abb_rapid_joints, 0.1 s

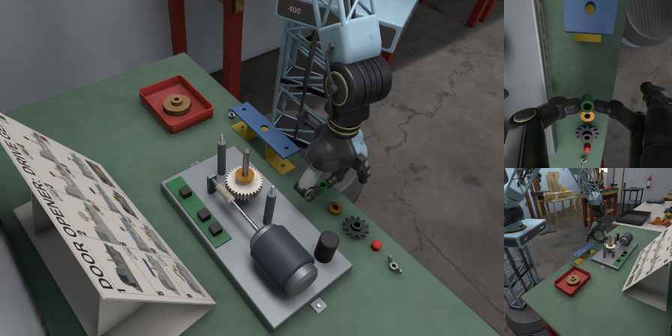R joints 6 43 35 113 -41 37 -99, 620 222 34, 0 0 -100, -91 42 0, 17, tips 0 -22 157, 30 99 175, 0 18 160, -30 101 174. Torso joints 496. Camera 1167 286 676, -61 -26 -75, -46 89 7
MoveAbsJ [6.3,42.7,35.4,113.3,-40.6,36.7,-99.4], vmax, fine, tool0;
g_MoveTo 16.6;
Set_thumb [0.0,-22.2,157.3];
Set_index [30.3,98.7,174.7];
Set_middle [0.0,17.6,159.9];
Set_ring [-30.3,100.7,173.9];
Set_torso [495.9];

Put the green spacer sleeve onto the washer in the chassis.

MoveAbsJ [11.2,40.2,38.8,111.8,-37.4,41.0,-104.9], vmax, fine, tool0;
g_MoveTo 1.6;
Set_thumb [0.0,-18.1,155.3];
Set_index [30.3,95.1,175.5];
Set_middle [0.0,9.5,156.5];
Set_ring [-30.3,98.3,175.0];
